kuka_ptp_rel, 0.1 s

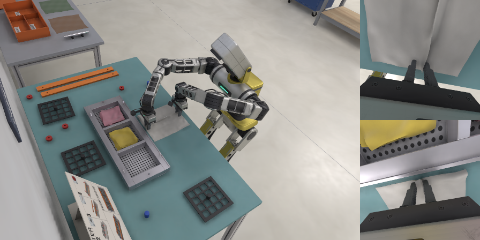R joints 94 23 -100 70 96 -83 46, 545 -128 14, 0 0 -100, 1 -100 0, 19. L joints 113 -15 -113 88 -64 64 -87, 320 -136 14, 0 0 -100, 1 -100 0, 21. Torso joints 343. Base. Camera 1074 847 1267, -42 -54 -73, -84 53 9

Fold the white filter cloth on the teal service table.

R: GRIP(13.2)
L: PTP_REL {A1 -0.21, A2 -0.03, A3 -0.05, A4 -0.14, A5 -0.23, A6 -0.13, A7 -0.49}
L: GRIP(11.6)
